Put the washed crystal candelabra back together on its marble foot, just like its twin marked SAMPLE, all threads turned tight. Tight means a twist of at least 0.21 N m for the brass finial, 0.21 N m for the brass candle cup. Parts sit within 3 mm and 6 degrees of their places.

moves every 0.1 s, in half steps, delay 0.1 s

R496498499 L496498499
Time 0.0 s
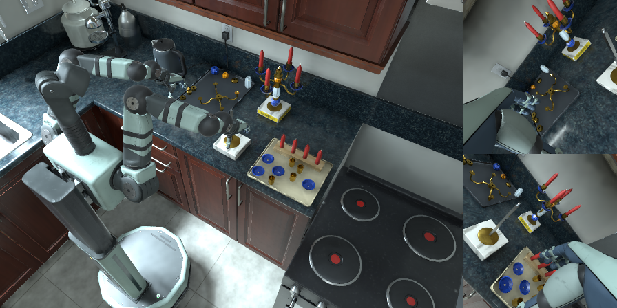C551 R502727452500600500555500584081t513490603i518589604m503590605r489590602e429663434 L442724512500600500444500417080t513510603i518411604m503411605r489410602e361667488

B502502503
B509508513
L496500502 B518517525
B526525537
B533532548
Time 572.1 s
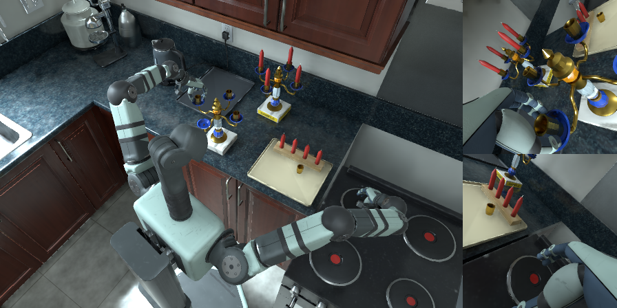C551 R617763402475597507529500596074t512496604i520583605m505583605r492534555e567694347 L461741522500600500409500460034t513484604i520437605m505436605r492466556e410672451

hold
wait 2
Le492508506
Le484512507
Lt500498500i500503500m500502500
L498498499t500494500i500506500m500506500
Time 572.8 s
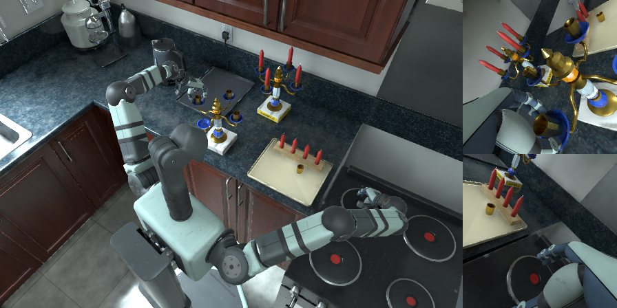C551 R617764402475597507529500596074t512496604i520583605m505583605r492534555e567694347 L461741522499600500409500460037t512485604i520436605m505436605r492466556e408673451

Lt500491500i500509500m500509500
Lt500490500i500505500m500510500
Lt500497501i500501500m501500500
L497498497t501492498i499505499m500504498r500500499
Lt502479492i499512496m500510495r500500497
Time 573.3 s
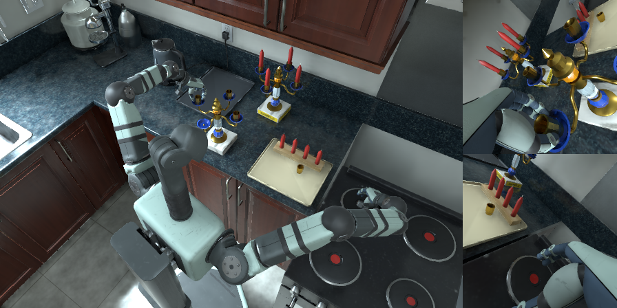C551 R617764402475597507529500596074t512496604i520583605m505583605r492534555e567694347 L461741522499600500409500460025t512479605i520442606m505442606r492466556e408674451

Lt504469486i498518494m499517493
Lt503471487i498517494
Lt502478492i498513496m500514495r500500498
L498498499500504500500t501479492r500500498
L498498499500514500500r500500498
L498498499500522500500m499513495r500500498
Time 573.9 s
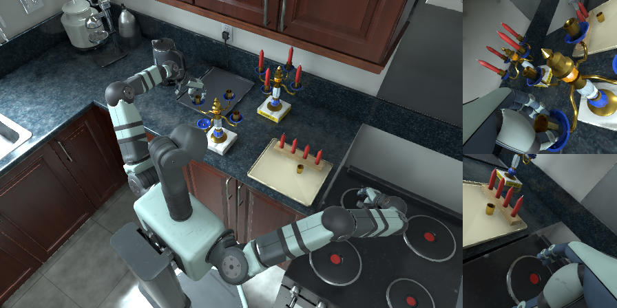C551 R617763402475597507529500596074t512496604i520583605m505583605r492534555e567694347 L461741522499600500408500461020t513477604i521444605m506443605r492466552e408674451

L498498499500524500500t501474490i497513496m499514494r500500498
L497498497500526500500t501471488i497515496m499515494r500500498
L497498497500526500500t501468485i497516494m500516493r500499498
L498498499500526500500t500469486i498517494
L498498499500526500500t499469486r500499499
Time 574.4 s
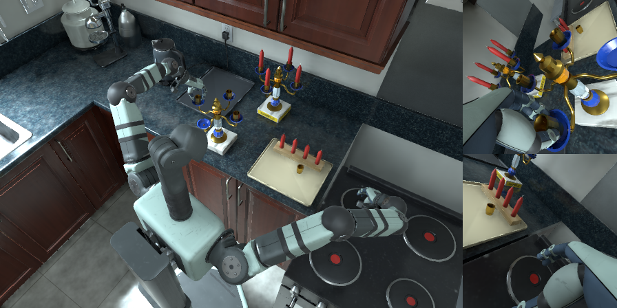C551 R617763402475597507529500596074t512496604i520583605m505583605r492534555e567694347 L461741523499600500402499481020t516476604i520444605m504444605r492466549e408677455

L498498499500526500500t498469486r500499499
L500498497500526500500
L500498497500524500500t497470486i497516494r500499499
L500498497500518500500t496471487i497515495
L500498497500512500500
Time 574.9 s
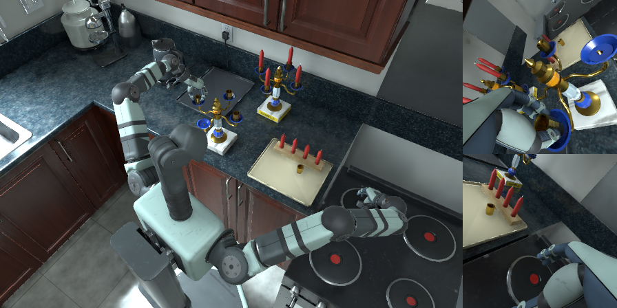C551 R617763402475597507529500596074t512496604i520583605m505583605r492534555e567694347 L461741523500600501400500504019t517477604i521445605m505444605r492464547e409681460

L500498497500508500500t496472488m500515494
L500498497500508500500
L500498497500510500500
L500500497500510500500t495472488i497514495m500514494
L500500497500510500500
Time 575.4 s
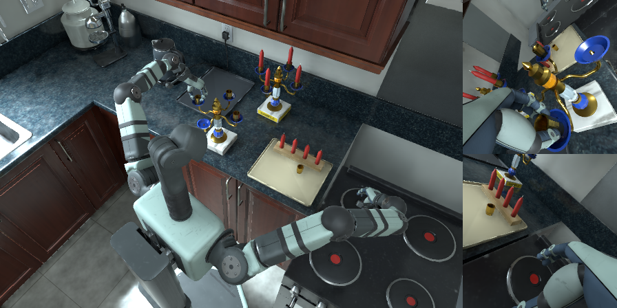C551 R617763402475597507529500596074t512496604i520583605m505583605r492534555e567694347 L461741523500600501401500512020t517477604i521445605m505444605r492464547e410683461

L500498497500510500500t494473488
L500498497500510500500
L500498497500510500500
L498498496500510500500t498471488i498516495
L499498494500512500500
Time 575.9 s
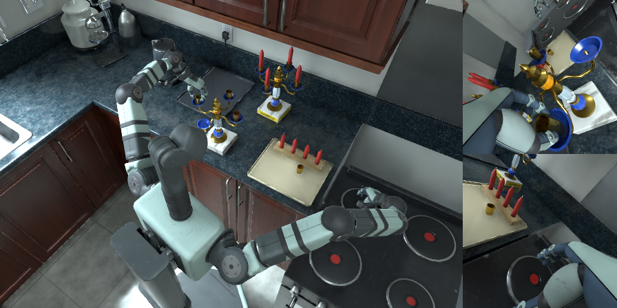C551 R617763402475597507529500596074t512496604i520583605m505583605r492534555e567694347 L461741523500600501402500520020t513477604i520444605m505444605r492464547e410685463

L501498496500518500500
L501498496499522502500
L499498494500518500500
L499498494500512500500t497473489i496514495m500513495
L499498494500510500500m500512495
